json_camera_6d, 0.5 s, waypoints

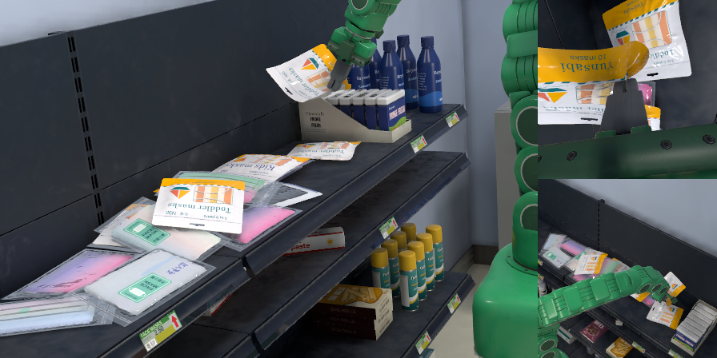R 152 -218 1973, -36 81 46, 83 50 -25, 2. Camera 521, -10 -96 -27
{"arm": {"position": [0.152, -0.218, 1.973], "rotation": [0.430, -0.293, 0.854, 0.829, 0.503, -0.245], "gripper": 0.002}}

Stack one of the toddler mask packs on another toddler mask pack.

{"arm": {"position": [0.173, -0.141, 2.010], "rotation": [0.374, -0.304, 0.876, 0.892, 0.376, -0.251], "gripper": 0.005}}
